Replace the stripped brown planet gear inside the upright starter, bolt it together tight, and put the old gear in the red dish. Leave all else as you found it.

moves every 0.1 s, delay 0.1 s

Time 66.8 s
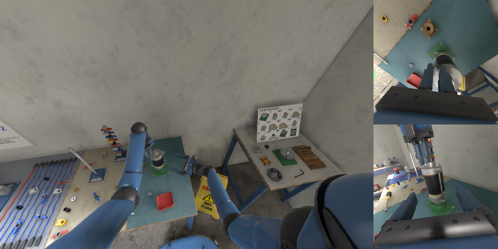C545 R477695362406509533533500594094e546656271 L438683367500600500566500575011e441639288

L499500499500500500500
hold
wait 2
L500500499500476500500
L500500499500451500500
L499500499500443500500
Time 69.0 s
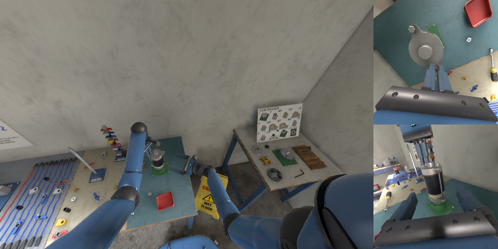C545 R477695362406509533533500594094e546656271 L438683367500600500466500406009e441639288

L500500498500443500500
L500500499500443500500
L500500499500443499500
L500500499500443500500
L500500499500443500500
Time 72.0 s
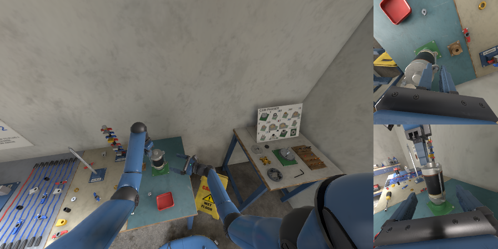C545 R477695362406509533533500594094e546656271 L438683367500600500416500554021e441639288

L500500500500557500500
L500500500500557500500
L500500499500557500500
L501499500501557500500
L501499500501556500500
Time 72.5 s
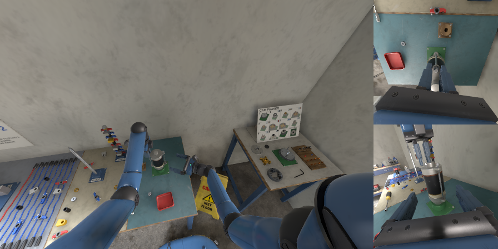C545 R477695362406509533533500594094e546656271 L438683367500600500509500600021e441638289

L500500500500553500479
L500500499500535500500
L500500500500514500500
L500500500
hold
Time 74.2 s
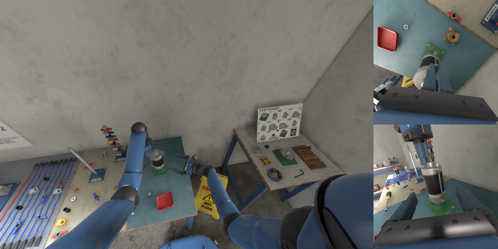C545 R477695362406509533533500594094e546656271 L438683367500600500443500582009e441639288

L500499498499443500500
L500499498499442500500
L500499498500442500500
L500499498500442500500
L500499498500442500500
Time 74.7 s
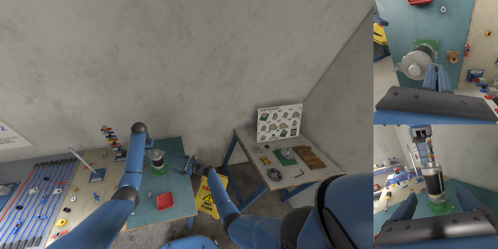C545 R477695362406509533533500594094e546656271 L438683367500600500400500498009e441639288

L500499498500442500500
L500499498500443499500
L500499498500443499500
L500499498499442500500
L500499498499442500500
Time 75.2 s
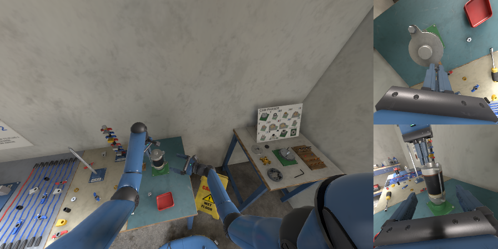C545 R477695362406509533533500594094e546656271 L438683367500600501465500406009e441639288

L500499498500442500500
L500499499500442500500
L500499499500442500500
L500499499500442500500
L500499499500443500500
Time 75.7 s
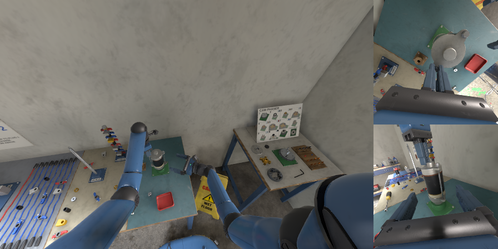C545 R477695362406509533533500594094e546656271 L438683367500600500568500426009e441639288

L500499499500447500512
L500499499500467500500
L500499499500489500500
hold
L500500500500504500500
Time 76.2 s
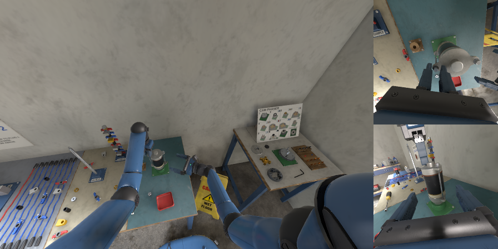C545 R477695362406509533533500594094e546656271 L438683367500600500598500480021e441639288

L500500500500524500500
L500500500500546500500
L500500500500555500500
L500500500500557500500
L500499500500557500500
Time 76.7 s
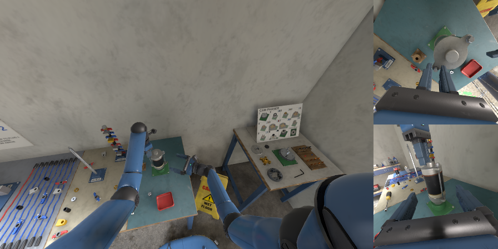C545 R477695362406509533533500594094e546656271 L438683367500600500571500430021e441639288

L500499499500557500500
L500499499500557500500
L500500500500557500500
L500500500500557500500
L500500500500556500500
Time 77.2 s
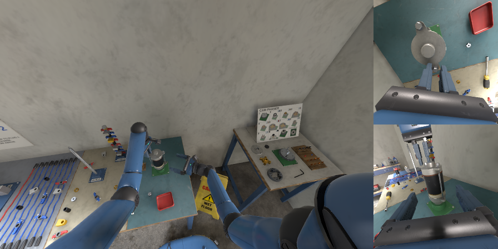C545 R477695362406509533533500594094e546656271 L438683367500600500470500404021e441639288

L500500500500556500500
L500500500500557500500
L500499500500557500500
L500499499500557500500
L500500499500557500500
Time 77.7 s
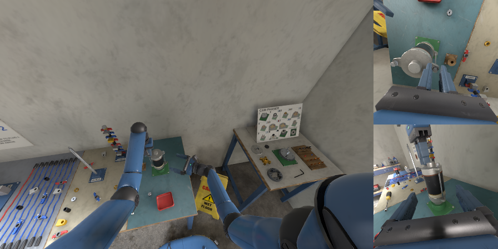C545 R477695362406509533533500594094e546656271 L438683367500600500400500492021e441639288

L500500500500557500500
L500499500500556500500
L500499500500557500500
L500500500500557500500
L500500500500557500500
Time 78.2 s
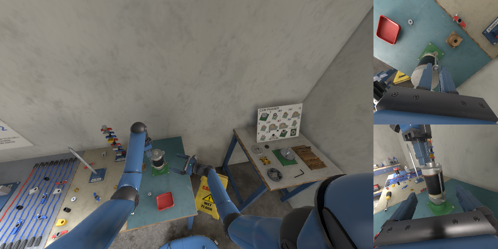C545 R477695362406509533533500594094e546656271 L438683367500600500446500584021e441639288

L501500499500557500500
L501500499500557500500
L500500500501556500500
L500499500501553500479
L500499500500535500500
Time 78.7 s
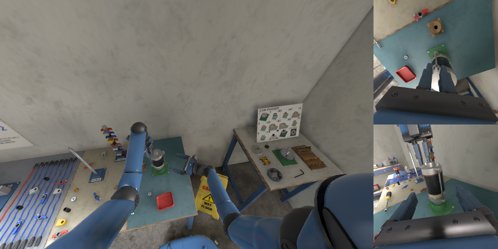C545 R477695362406509533533500594094e546656271 L438683367500600500549500587021e441639288

L500500500500514500500
hold
hold
hold
hold
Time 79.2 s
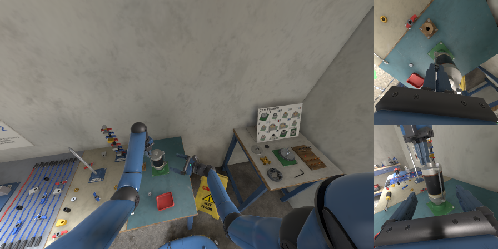C545 R477695362406509533533500594094e546656271 L438683367500600500567500575009e441639288

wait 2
L499499499500476500500
L499499499500452500500
L499499499499444500500
L499499499499443500500
L499499499500442500500
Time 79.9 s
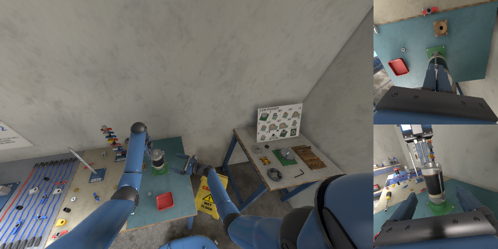C545 R477695362406509533533500594094e546656271 L438683367500600500506500600009e441639288

L499499499500442501500
L499499498499442500500
L499499498499442500500
L499499498499442500500
L500499498500442500500
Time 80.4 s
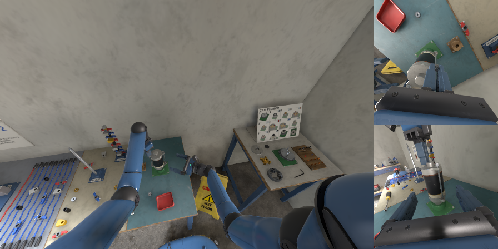C545 R477695362406509533533500594094e546656271 L438683367500600500414500551009e441639288

L500499498500442500500
L500499498499442500500
L500499498499442500500
L500499498500443500500
L500499498500443500500
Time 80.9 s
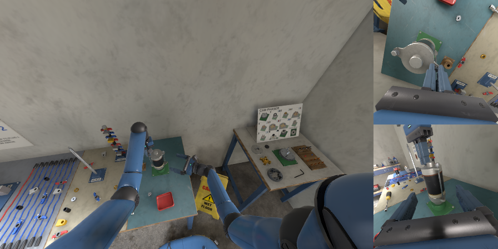C545 R477695362406509533533500594094e546656271 L438683367500600500415500447009e441639288

L500499498499442500500
L500499498499442500500
L500499498500442500500
L500499498500442500500
L500499499500442500500
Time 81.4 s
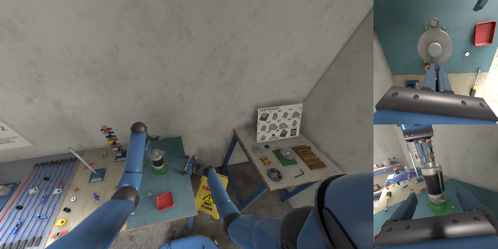C545 R477695362406509533533500594094e546656271 L438683367500600500508500400009e441639288

L500499499500442500500
L500499499500443500500
L500499499500443500500
L500499499500447500512
L500499499500467500500
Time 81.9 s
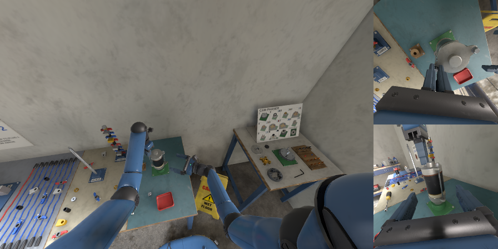C545 R477695362406509533533500594094e546656271 L438683367500600500592500461009e441639288

L500499499500488500500
hold
hold
hold
L500500500500505500500
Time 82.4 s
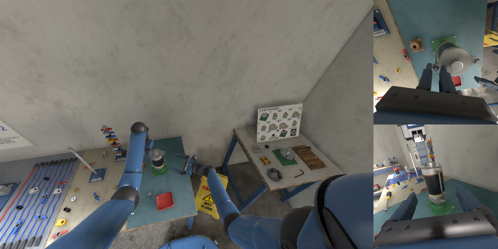C545 R477695362406509533533500594094e546656271 L438683367500600500598500480021e441639289

L500500500500525500500
L500500500500545500500
L500500500500554500500
L500500500500557500500
L500499500500557500500
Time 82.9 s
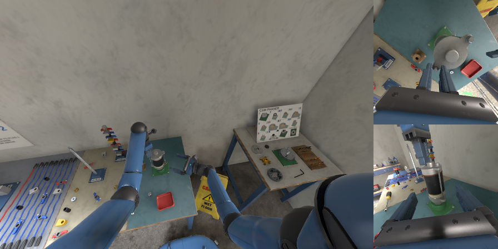C545 R477695362406509533533500594094e546656271 L438683367500600500563500422021e441639288

L500499500500557500500
L500499500500557500500
L500500499500557500500
L500500499500557500500
L500500500500556500500
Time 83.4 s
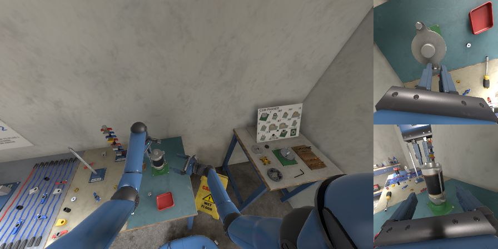C545 R477695362406509533533500594094e546656271 L438683367500600500460500408021e441639288

L500500500500556500500
L500500500500557500500
L500499500500557500500
L500499500500557500500
L500500499500557500500
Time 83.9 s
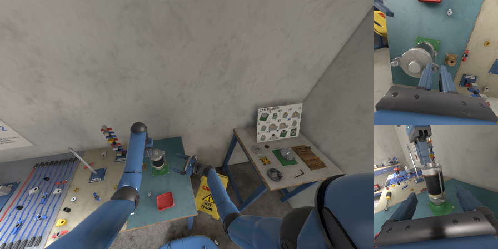C545 R477695362406509533533500594094e546656271 L438683367500600500400500492021e441639288

L500500499500557500500
L500500500500557500500
L500499500500557500500
L500499500500556501500
L500500500500556501500
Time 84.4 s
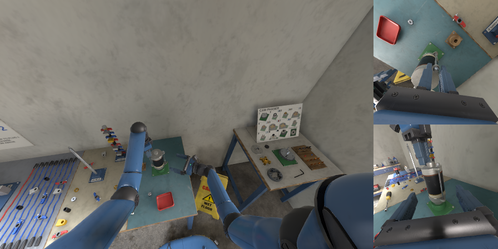C545 R477695362406509533533500594094e546656271 L438683367501600500438500578021e441639288

L501500500500557500500
L501499500500557500500
L500499499500557500500
L500500499500553500479
L500500500500534500500
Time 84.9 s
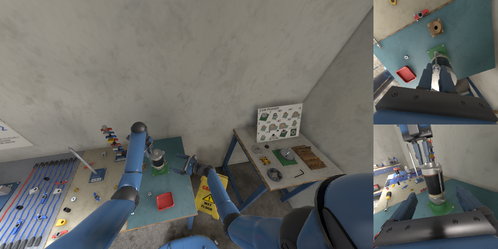C545 R477695362406509533533500594094e546656271 L438683367500600500549500587021e441639288

L500500500500514500500
L500500500500504500500
hold
hold
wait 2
L499500499500476500500
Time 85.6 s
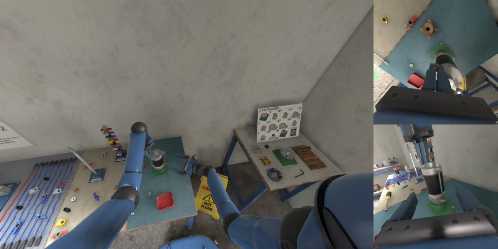C545 R477695362406509533533500594094e546656271 L438683367500600500567500574009e441639289

L499500499500451500500
L499500499500443500500
L499500499500443500500
L499500499500442500500
L499500499500442500500
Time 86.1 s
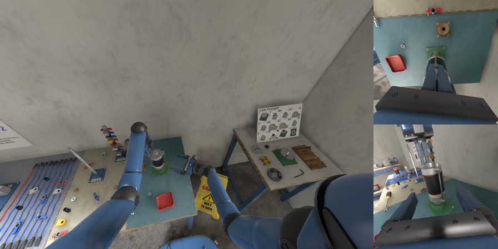C545 R477695362406509533533500594094e546656271 L438683367500600500495500600009e441639288

L499500498500442500500
L499500498499442500500
L499500498499442500500
L500500498500442500500
L500500498500442500500
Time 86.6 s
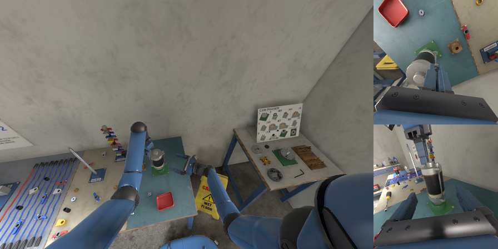C545 R477695362406509533533500594094e546656271 L438683367500600500409500541009e441638288

L500500498499442500500
L500500498499443500500
L500500498500443500500
L500500498500442500500
L500500498500442499500
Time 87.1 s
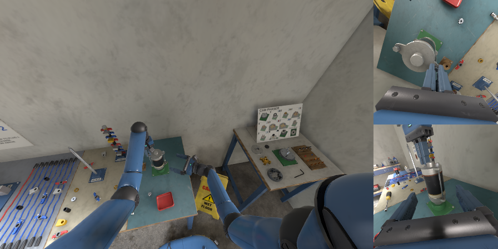C545 R477695362406509533533500594094e546656271 L438683367500600500421500438009e441639288

L500500498500442499500
L500500498500442500500
L500500498499442500500
L500500499499443500500
L500500499500443500500
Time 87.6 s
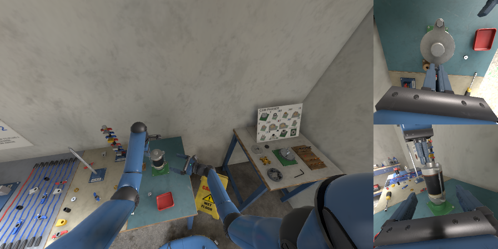C545 R477695362406509533533500594094e546656271 L438683367500600500519500402009e441639288

L500500499500442500500
L500500499500442500500
L500500499500447500512
L500500499500468500500
L500500499500489500500
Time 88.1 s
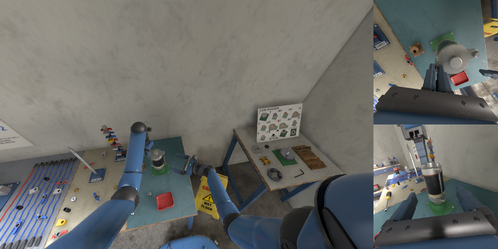C545 R477695362406509533533500594094e546656271 L438683367500600500595500470009e441639288

hold
hold
L500499500500500500500
L500499500500504500500
L500499500500524500500
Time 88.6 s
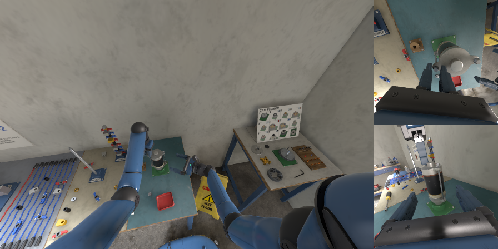C545 R477695362406509533533500594094e546656271 L438683367500600500598500479021e441639288

L500500500500546500500
L500500500500555500500
L500499500500556500500
L500499500500557500500
L500500500500557500500
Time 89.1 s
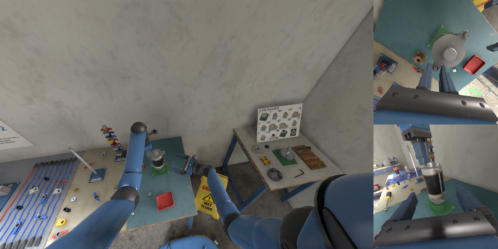C545 R477695362406509533533500594094e546656271 L438683367500600500554500416021e441639288

L500500500500557500500
L500500500500557500500
L500499500500557500500
L500499499500557500500
L500500499500556500500
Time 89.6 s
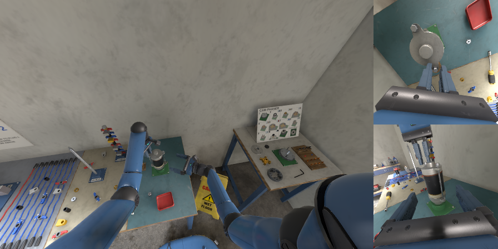C545 R477695362406509533533500594094e546656271 L438683367500600500450500413021e441639288

L500500500500556500500
L500500500500557500500
L500500500500557500500
L500500499500557500500
L500499500500557500500
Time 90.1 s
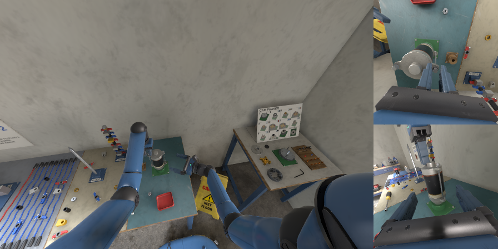C545 R477695362406509533533500594094e546656271 L438683367500600500400500492021e441639288

L500499500500557500500
L500500500500556500500
L500500500500556500500
L500499500500557500500
L500499499500557500500
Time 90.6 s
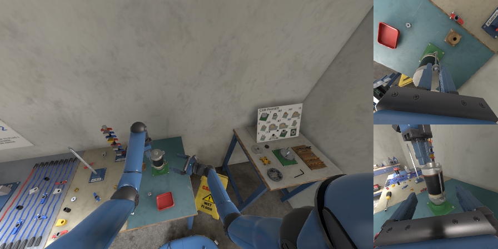C545 R477695362406509533533500594094e546656271 L438683367500600500456500590021e441638289

L500500499500557500500
L501500500501557500500
L501500500501553500479
L500500500500534500500
L500499500500514500500
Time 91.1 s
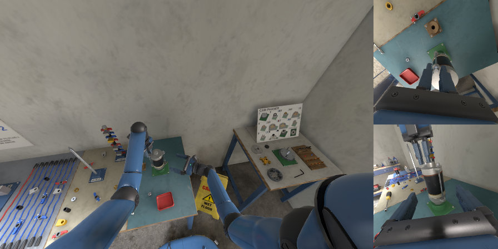C545 R477695362406509533533500594094e546656271 L438683367500600500557500582021e441639288

L500499500
hold
L500500499500500500500
hold
hold
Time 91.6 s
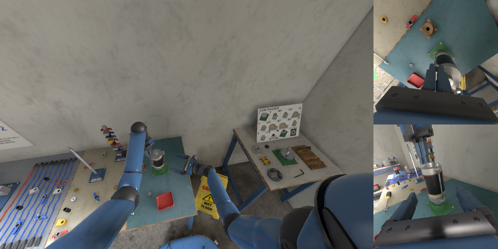C545 R477695362406509533533500594094e546656271 L438683367500600500567500574009e441639288

hold
L499500499500476500500
L499500499500452500500
L499500499499443500500
L499500499499442500500
L499500499500442500500
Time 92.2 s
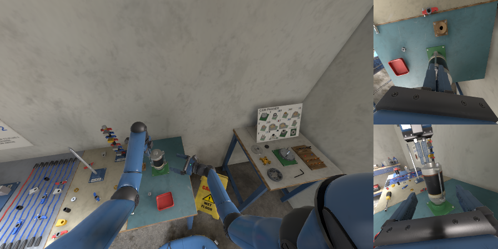C545 R477695362406509533533500594094e546656271 L438683367500600500505500600009e441639288

L499500499500442500500
L499500498499442500500
L499500498499442500500
L499500498499442500500
L500500498499442500500
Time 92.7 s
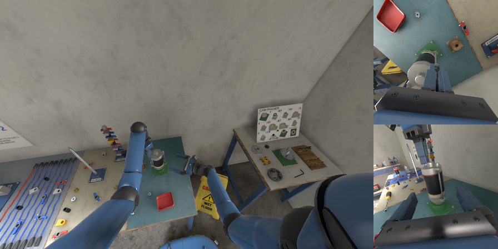C545 R477695362406509533533500594094e546656271 L438683367500600500414500551009e441639288

L500500498499442500500
L500500498499442500500
L500500498499442500500
L500500498500442500500
L500500498500442500500
